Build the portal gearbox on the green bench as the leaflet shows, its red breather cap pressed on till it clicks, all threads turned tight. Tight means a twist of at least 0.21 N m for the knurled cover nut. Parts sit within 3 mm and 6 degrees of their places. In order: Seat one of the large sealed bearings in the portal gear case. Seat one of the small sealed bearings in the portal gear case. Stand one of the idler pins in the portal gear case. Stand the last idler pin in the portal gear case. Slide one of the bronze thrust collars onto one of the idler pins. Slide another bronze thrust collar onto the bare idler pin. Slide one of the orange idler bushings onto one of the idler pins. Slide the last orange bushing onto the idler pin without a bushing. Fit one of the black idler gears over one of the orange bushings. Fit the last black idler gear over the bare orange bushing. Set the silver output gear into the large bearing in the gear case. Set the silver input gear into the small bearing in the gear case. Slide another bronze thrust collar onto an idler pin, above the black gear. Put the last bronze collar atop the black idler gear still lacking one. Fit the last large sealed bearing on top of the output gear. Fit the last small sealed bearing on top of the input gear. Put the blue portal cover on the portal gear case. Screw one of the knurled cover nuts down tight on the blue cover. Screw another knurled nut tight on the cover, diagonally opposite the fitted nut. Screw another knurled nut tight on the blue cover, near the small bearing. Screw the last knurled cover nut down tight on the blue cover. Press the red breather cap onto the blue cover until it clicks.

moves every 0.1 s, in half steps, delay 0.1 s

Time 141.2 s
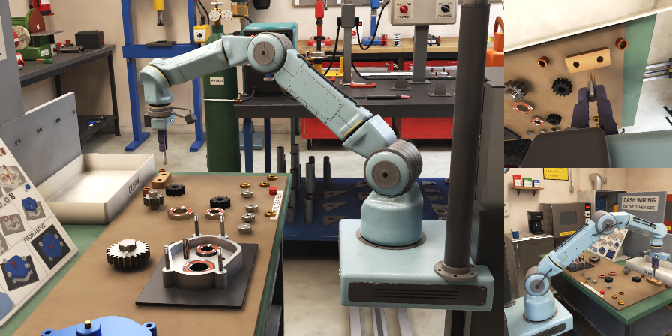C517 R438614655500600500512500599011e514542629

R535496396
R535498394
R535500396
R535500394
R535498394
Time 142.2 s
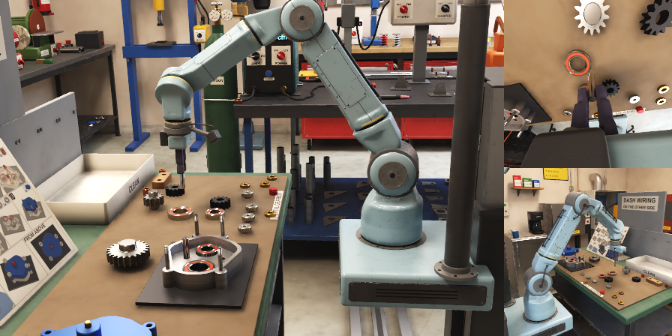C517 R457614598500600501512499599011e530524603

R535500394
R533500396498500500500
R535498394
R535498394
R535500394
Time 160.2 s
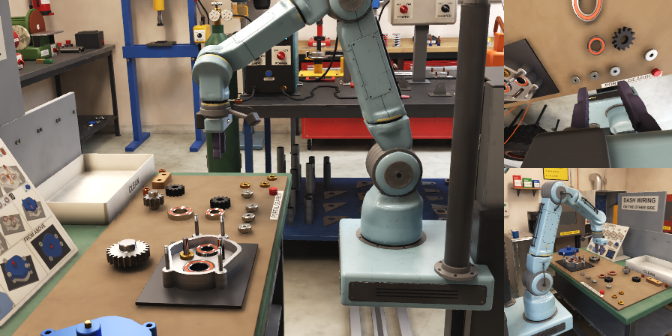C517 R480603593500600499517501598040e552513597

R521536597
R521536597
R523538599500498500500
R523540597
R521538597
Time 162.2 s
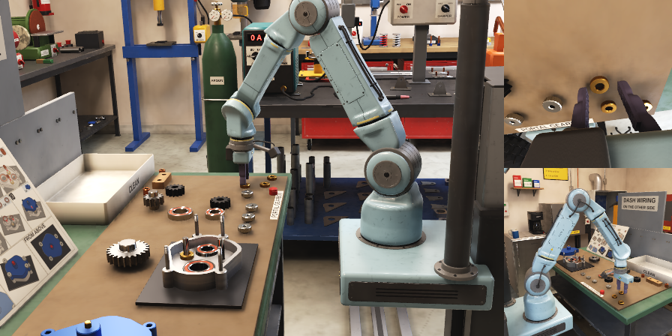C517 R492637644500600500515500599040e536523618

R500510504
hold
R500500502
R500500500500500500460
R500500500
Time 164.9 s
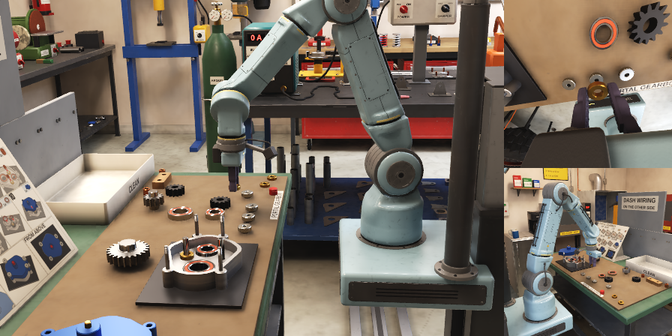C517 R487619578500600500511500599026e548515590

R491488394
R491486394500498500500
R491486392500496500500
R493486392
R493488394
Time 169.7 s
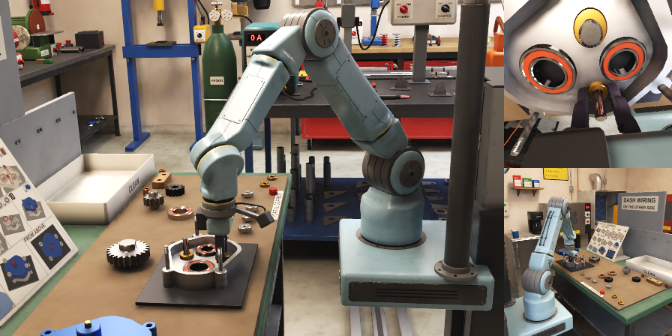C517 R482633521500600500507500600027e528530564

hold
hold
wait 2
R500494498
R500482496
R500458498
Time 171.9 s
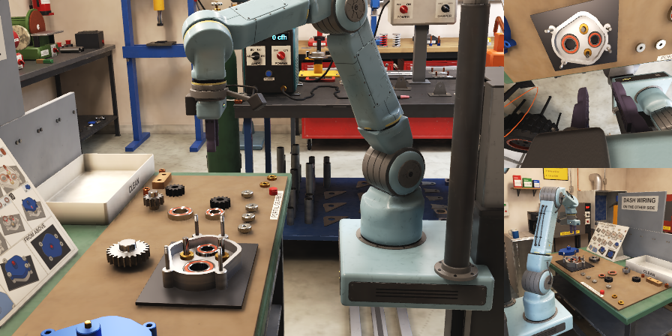C517 R478579530500600500507500600033e545518577

R454534590
R454536592
R456534590
R454536592
R454536590
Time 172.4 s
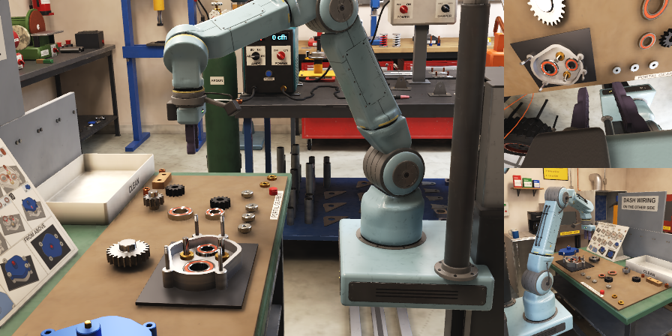C517 R465588555500600499507501600033e540519584

R454536590
R456534590
R456534590
R454536592
R454536592502500500500
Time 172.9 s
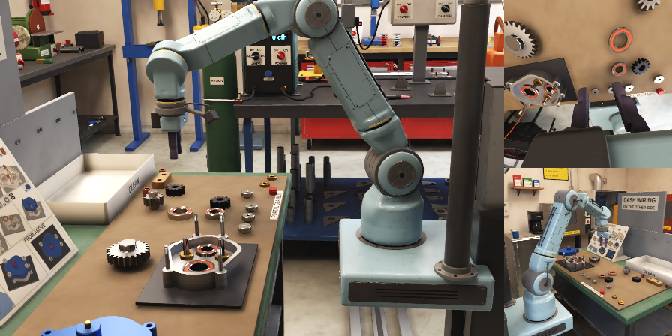C517 R453598580500600499507501600033e530523592

R456534590
R456534590
R456534590
R454536592
R456536590
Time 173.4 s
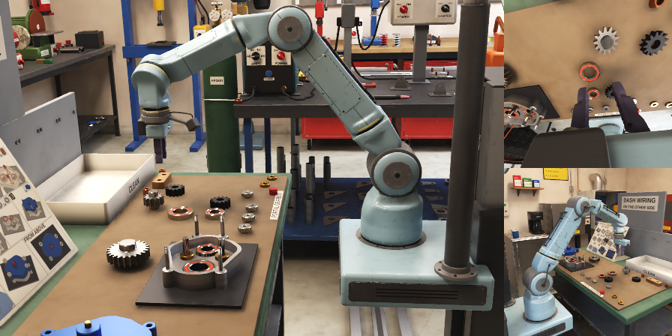C517 R441608605500600500507500600033e518531601

R456536590
R454536590
R456536590
R460538584
R465540570
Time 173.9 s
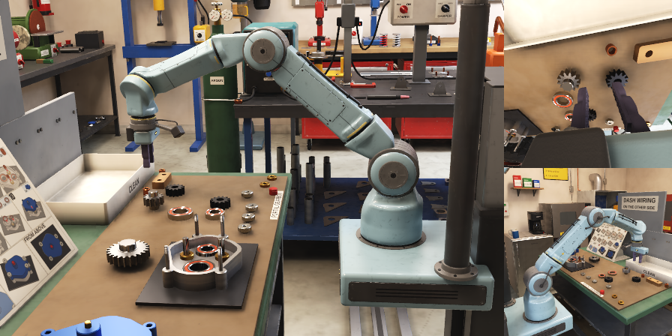C517 R429618629500600500507500600033e506545613

R480546537
R493550514
R500536502
R500520500
R500508500
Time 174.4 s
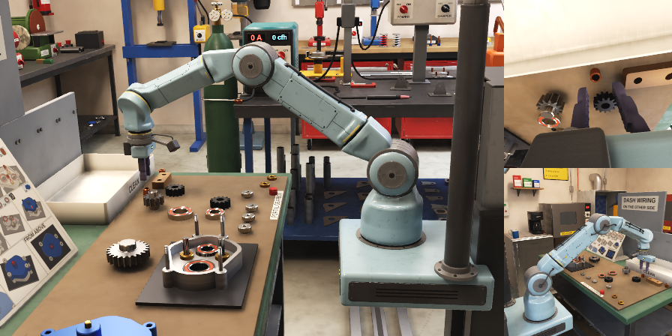C517 R426628635500600500507500600033e502551617

hold
hold
hold
R500518500
R500536500
R500534500
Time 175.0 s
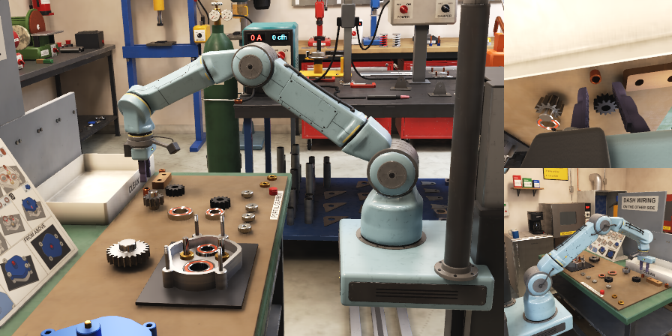C517 R426631635500600500507500600033e501552617

R500522502
R500518502
R498520502
R500514502
R500508504
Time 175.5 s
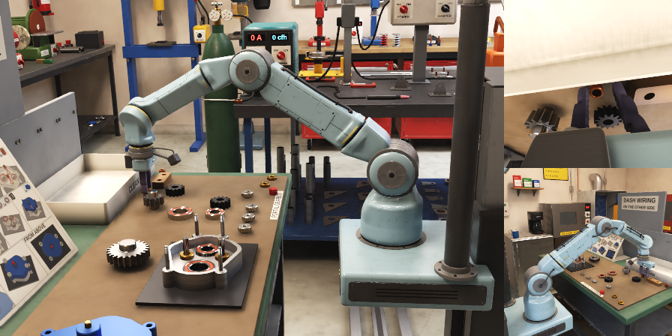C517 R426638635500600500507500600033e499555617

R500504502
hold
hold
R500500500500500500467
hold
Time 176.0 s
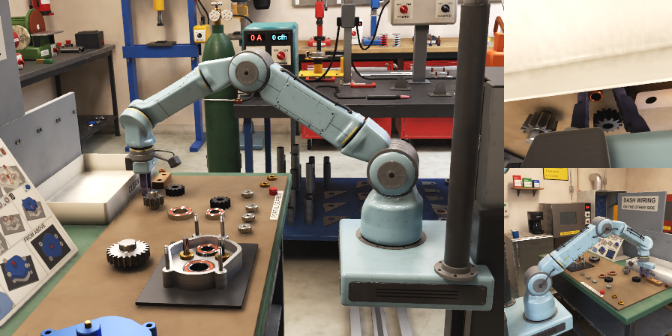C517 R426638635500600500507500600033e499555618

hold
hold
hold
hold
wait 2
R502472498
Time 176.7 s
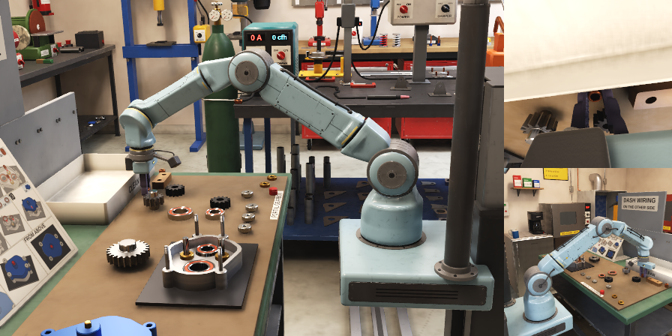C517 R426638635500600500507500600018e499555618

R504446492
R509436478
R514448461
R521462437
R526472417
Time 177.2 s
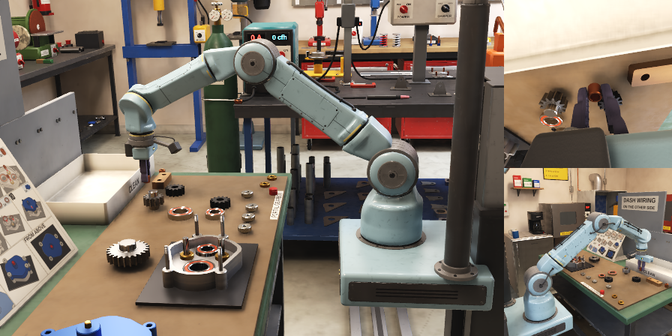C517 R429626629500600500507500600018e505546612

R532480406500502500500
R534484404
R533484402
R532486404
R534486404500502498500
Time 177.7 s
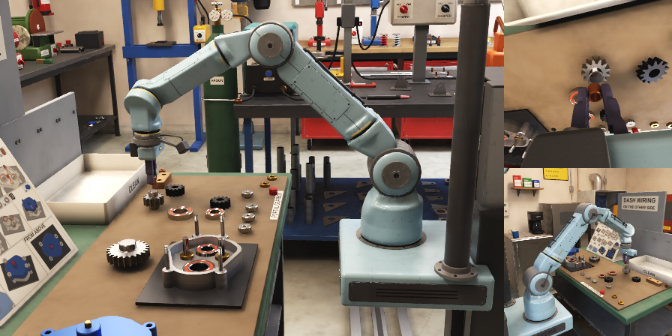C517 R437621603500600500508500600018e513535599

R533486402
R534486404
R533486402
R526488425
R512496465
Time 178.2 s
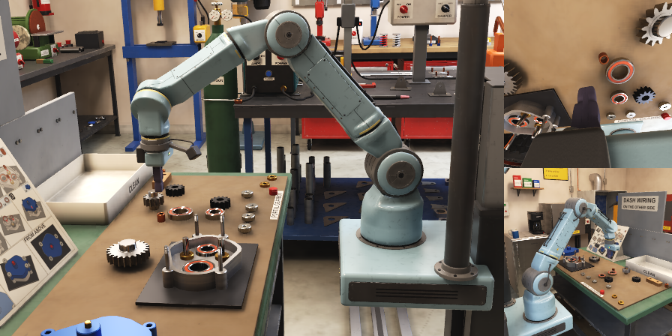C517 R446617577500600500509500600000e520530588

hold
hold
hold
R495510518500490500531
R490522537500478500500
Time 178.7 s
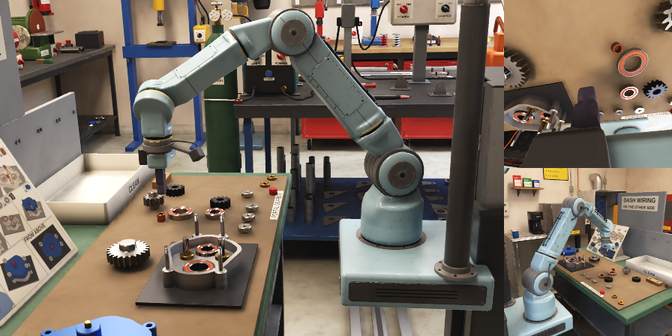C517 R447617575500600500508500600000e519530588

R486530551500472500500
R484532551500468502500
R488536541500476500500
R493534526500488500500
R496526510
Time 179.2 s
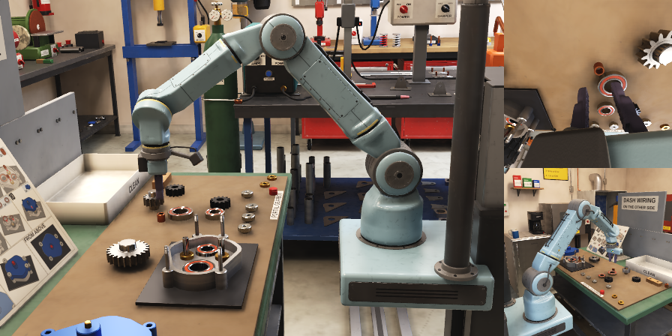C517 R444625587500600500485500599031e514534595

R498516502500498500500
R500508500
hold
R500500500
hold
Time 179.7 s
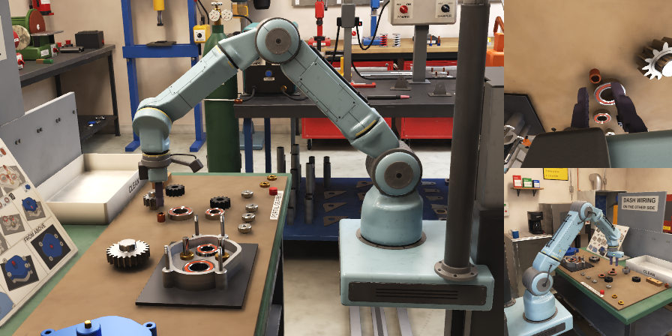C517 R444629588500600500483500599031e513535595

R500502500
R500518500
R498534500
R498534500
R500524500
R500518500
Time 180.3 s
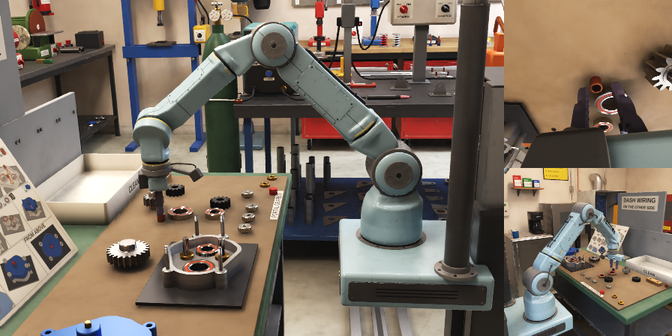C517 R443635588500600500483500599031e510538595

R500518502
R500514504
R498508504
hold
hold
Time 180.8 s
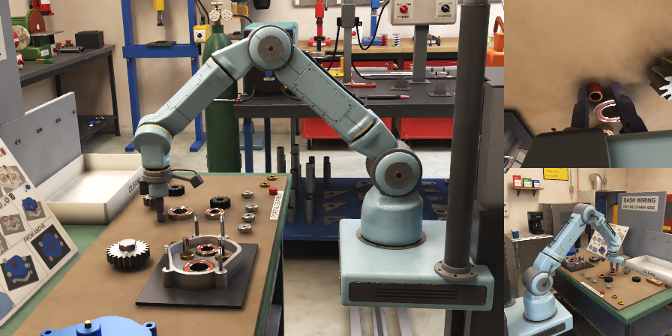C517 R443638589500600500483500599031e509539595

R500500500500500502469
hold
R502500500500500500500
hold
hold
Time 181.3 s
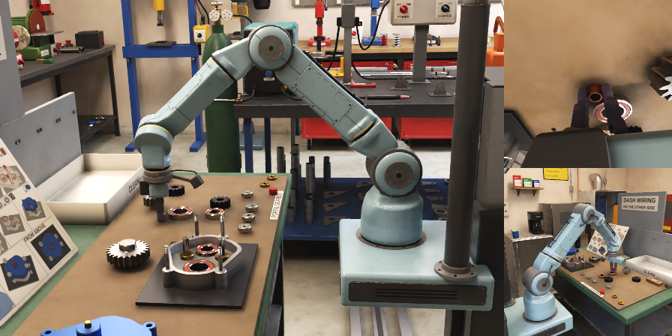C517 R443638589500600500483500599018e509539595

hold
R500474498
R502448492
R507438480
R512444463
R519456443500504500500
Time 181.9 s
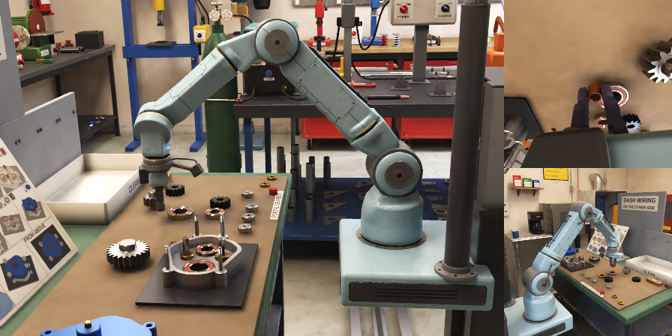C517 R444628586500600500483500599018e515534593

R524464425500510500500
R530472413500514498500
R530476411500514498500
R530476407498512500500
R532476406498512500500
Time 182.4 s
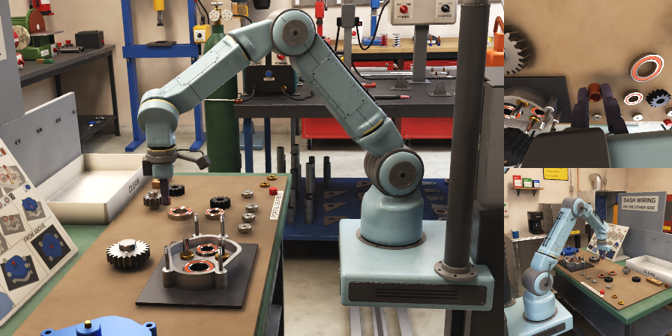C517 R451619564500600500494500600018e522529582

R532476406500514500500
R530476407500514500500
R532476406500512500500
R532476410500512500500
R528482415500512500500
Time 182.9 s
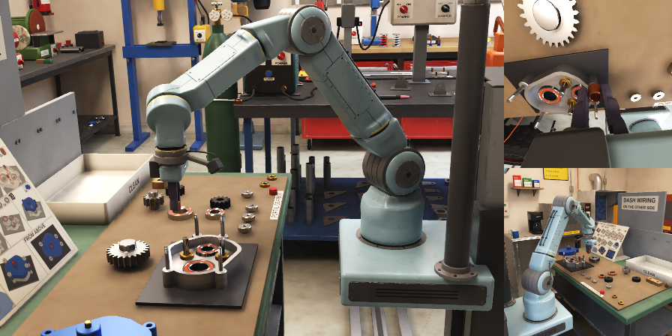C517 R460612538499600500506500600018e528528571

R524494425498508500500
R514518455498504500500
R505534484
R500532498
R500520500
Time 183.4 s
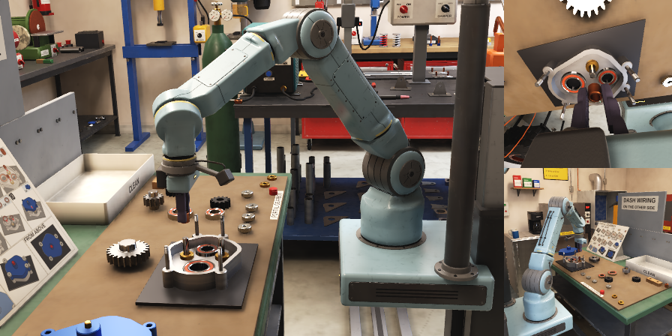C517 R464615525499600500512500599018e527530565

R500508500
hold
hold
R500500500
R500504500
R502508498
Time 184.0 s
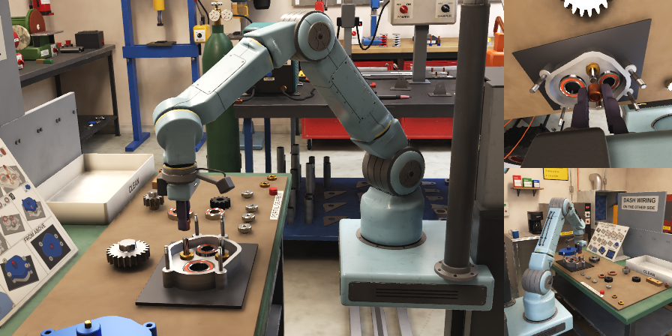C517 R464617525499600500511500599018e527531565

R502510498
R500510500
R500510500
R500510500
R500510500
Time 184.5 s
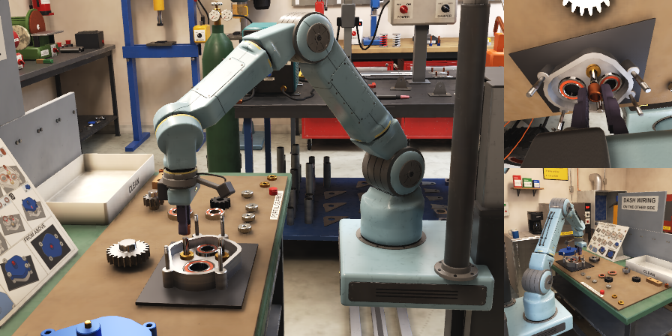C517 R465620525499600500511500599018e526531564

R500512500
R500512500
R500510500
R500510500
R500510500
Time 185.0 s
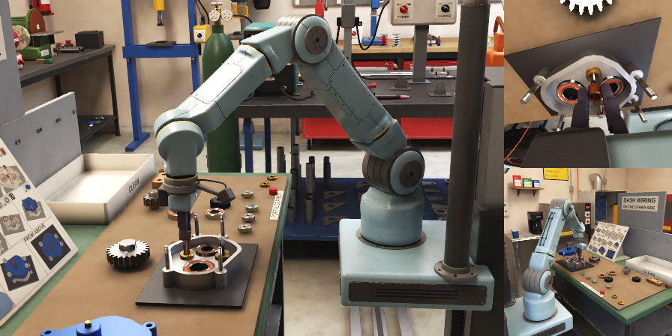C517 R465623525499600500511500599018e525532564

R500510500
R500510500
R500510500
R500510500
R500510500
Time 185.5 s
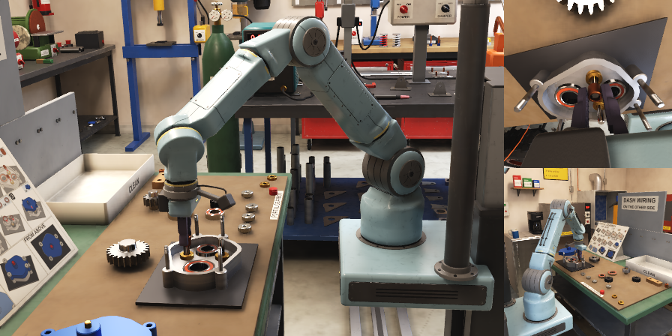C517 R465626525499600500511500599018e524533563

R500512500
R500512500
R500510500
R500510500
R500510500
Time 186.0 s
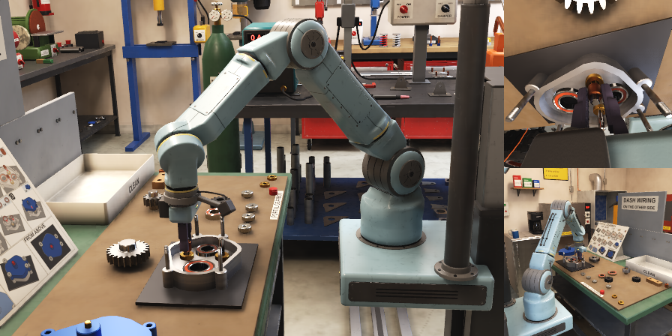C517 R465629525499600500511500599018e523534563

R500510500
R500510500
hold
hold
R500500500
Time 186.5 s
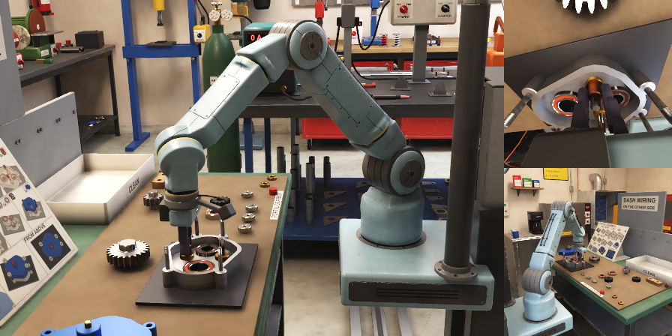C517 R464630525499600500511500599018e522535562

hold
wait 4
R500500500500500500510
R500500500500500500506
hold
hold
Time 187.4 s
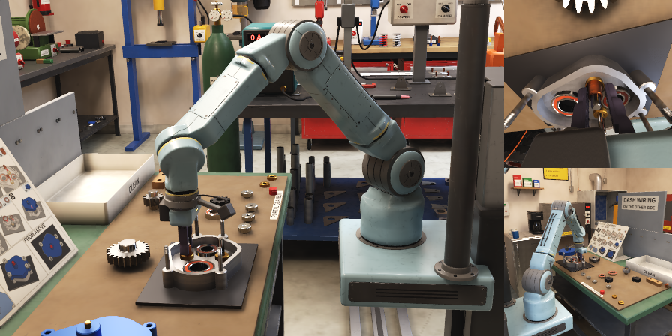C517 R465630525499600500511500599024e522535562

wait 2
R500492498
R500480498
R500458498
R500438500
R502428500
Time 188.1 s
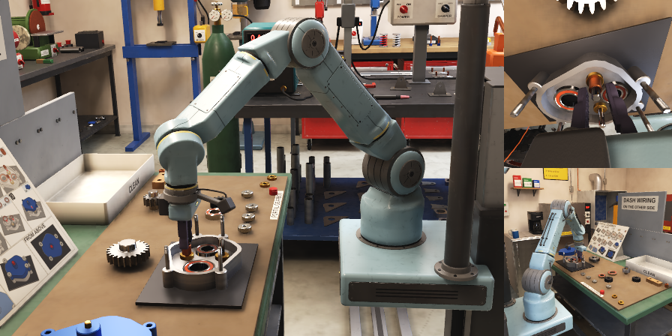C517 R464623524499600500511500599024e525532564

R500426500
R500426500
R500426500
R500426500
R500426500
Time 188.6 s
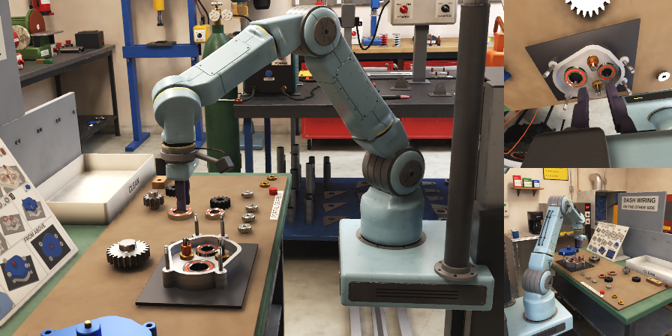C517 R464603524499600500511500599024e531527567

R500426502
R498430508
R493442530500502500500
R487460555500504500507
R482488579500506498500
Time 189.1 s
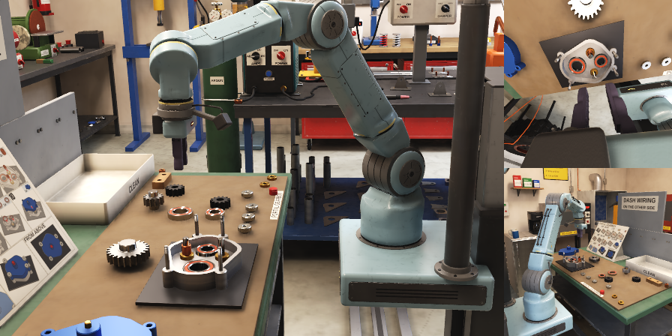C517 R464585529499600500512500599024e534524571

R476512595500508498500
R475524603500510500500
R477526603502510500500
R477528603502512500500
R477528599500510500500
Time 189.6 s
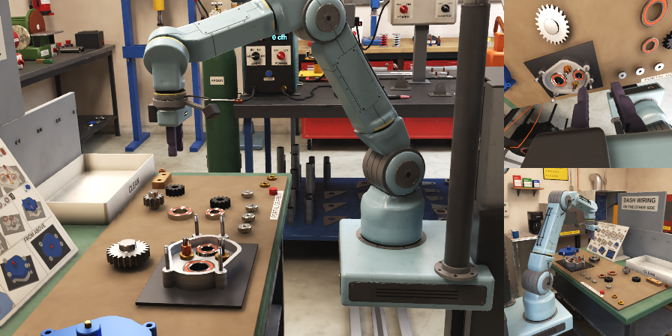C517 R457589555500600500521500598031e534522581

R477526599500510500500
R477526601500510500500
R477526601500512500500
R477526603502512500500
R477528603502510500500
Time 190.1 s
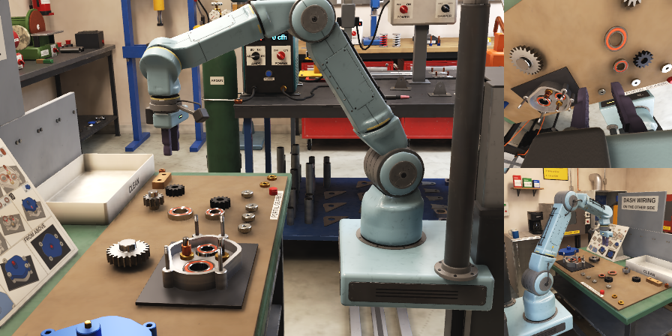C517 R451596583500600500531500595031e529524590

R477526601500510500500
R477526603500510500500
R477526599500510500500
R477526601500512500500
R475526601500512500500
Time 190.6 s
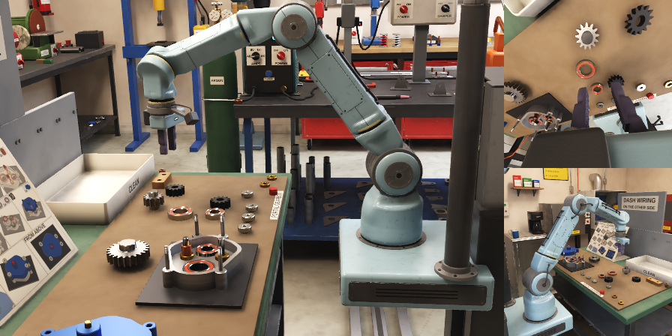C517 R445604611500600500540500592031e521529600

R477526601500510500500
R477528603502510502500
R477528603502510502500
R479526599500510500500
R477526601500512500500
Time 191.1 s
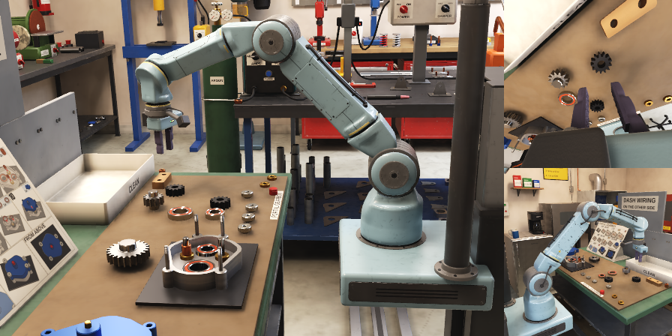C517 R438611639500600500549500587031e511539613

R477526603500512500500
R477526599500510500500
R477528601500510500500
R478528595500510500500
R482530583500508502500
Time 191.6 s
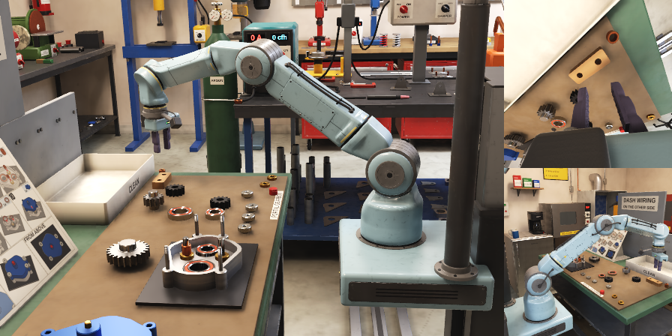C517 R432618667501600500557499582031e502557630

R488540553
R495548522
R498538504
R500522500
hold
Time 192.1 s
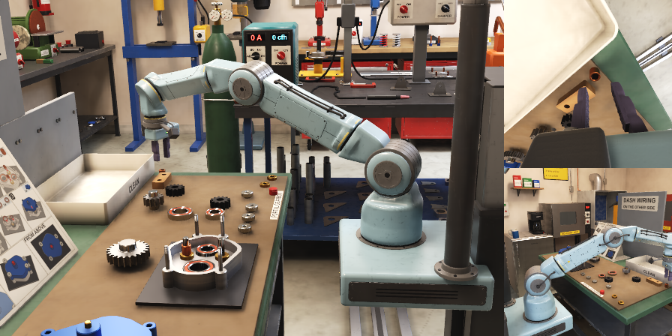C517 R430628676500600500559500580031e499565635

hold
hold
R498518500
R498534500
R498534500
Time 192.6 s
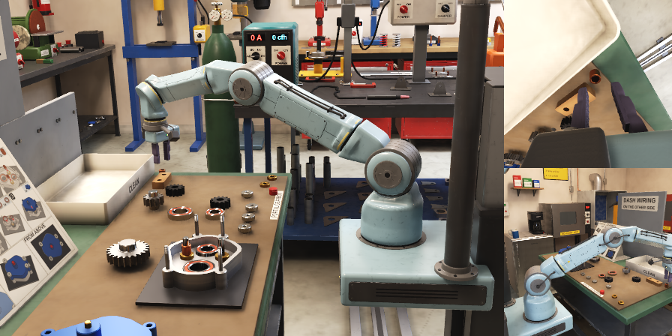C517 R430631676500600500559500580031e499567635

R500522500
R500518502
R500518502
R502514502
R502508502
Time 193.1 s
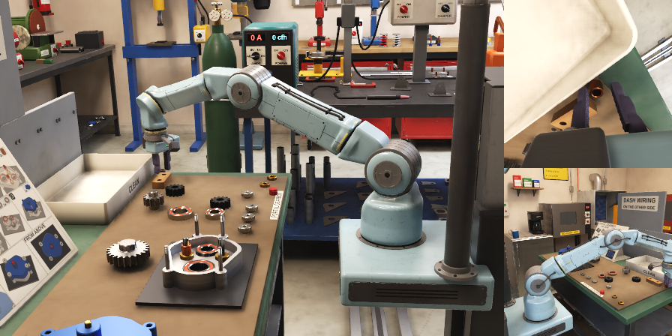C517 R430638677500600500559500580031e498568636

hold
R500502502
R500500500500500500469
hold
hold
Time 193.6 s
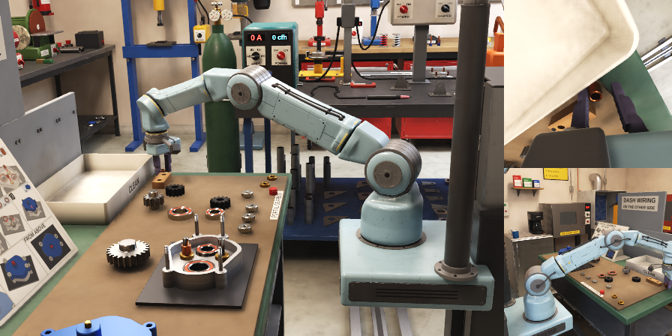C517 R430638677500600500560500580027e498568636

R500500500
hold
hold
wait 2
R502472496
R504444490
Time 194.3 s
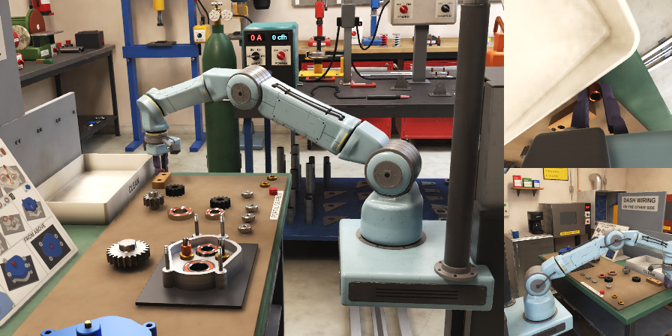C517 R430638677500600500560500580018e498567635

R511434471
R516448453
R525464429500496498500
R530480411500492498500
R533486400500490500500
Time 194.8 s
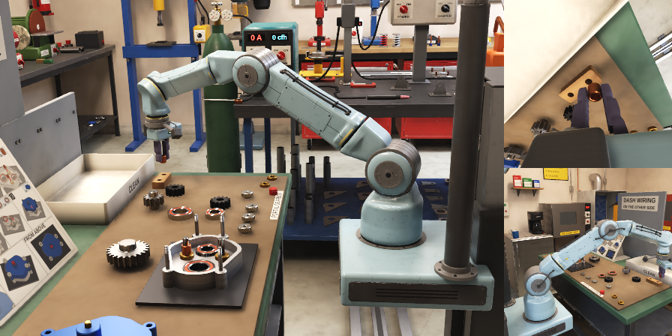C517 R434624664500600500558500582018e505551625

R535488396500490500500
R535488396500488500500
R533488394500488500500
R533488398500490498500
R535488396500490498500
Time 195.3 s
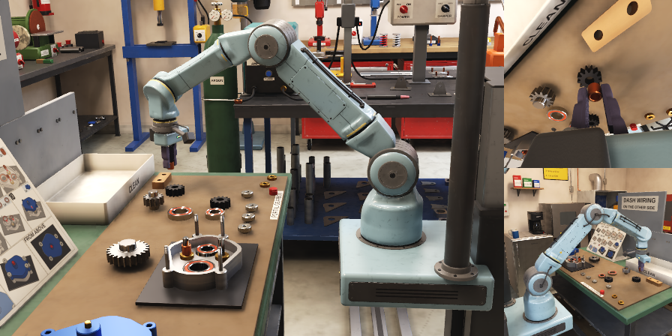C517 R444621636500600500549500587018e515535609

R535488396500490500500
R535488396500488500500
R535490394500488500500
R535488394500490498500
R533488396500490498500
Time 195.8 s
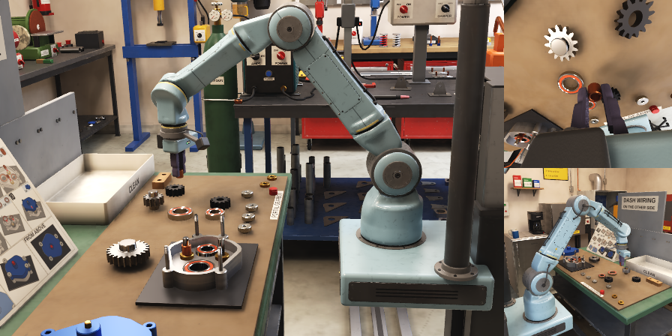C517 R453618607500600501540499592018e525526596

R533488396500490500500
R535488396500488500500
R535488396500488500500
R533490396498490500500
R535490396498490500500
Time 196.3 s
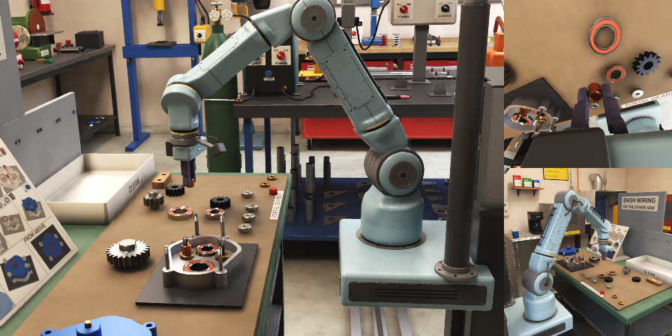C517 R463615579500600501531499595018e533522586

R535488396500488500500
R535488396500488498500
R535488394500490498500
R535488396500490500500
R533488396500490500500
